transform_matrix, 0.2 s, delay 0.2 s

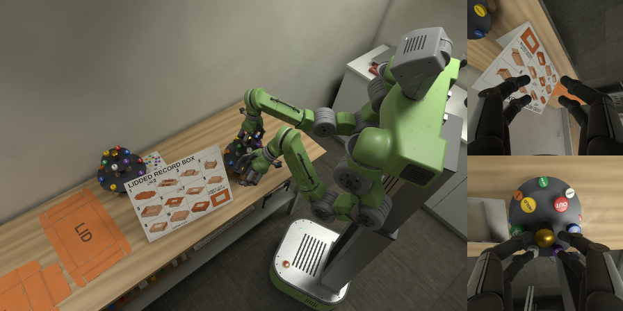R 519 -11 224, 0 0 -100, -42 -91 0, 39, tips 18 -28 147, 18 28 146, -18 28 146, -18 -27 147. L 438 238 310, 47 30 -83, -55 84 0, 46, tips 19 31 147, 18 -31 146, -18 -31 147, -18 31 146. Base. Camera 174 880 1324, 27 -55 -79, -88 -48 4
right matrix: 0.906 -0.424 0.000 0.519 -0.424 -0.906 -0.001 -0.011 0.000 0.001 -1.000 0.224; gripper: 0.039; thumb: 0.018 -0.028 0.147; index: 0.018 0.028 0.146; middle: -0.018 0.028 0.146; ring: -0.018 -0.027 0.147
left matrix: -0.692 -0.549 0.469 0.438 -0.457 0.836 0.305 0.238 -0.559 -0.003 -0.829 0.310; gripper: 0.046; thumb: 0.019 0.031 0.147; index: 0.018 -0.031 0.146; middle: -0.018 -0.031 0.147; ring: -0.018 0.031 0.146
base: 0.000 0.000 0.000

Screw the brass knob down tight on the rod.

right matrix: 0.905 -0.425 0.000 0.519 -0.425 -0.905 -0.001 -0.011 0.001 0.001 -1.000 0.223; gripper: 0.011; thumb: 0.018 -0.014 0.147; index: 0.018 0.016 0.146; middle: -0.018 0.016 0.146; ring: -0.018 -0.014 0.147
left thumb: 0.019 0.030 0.147
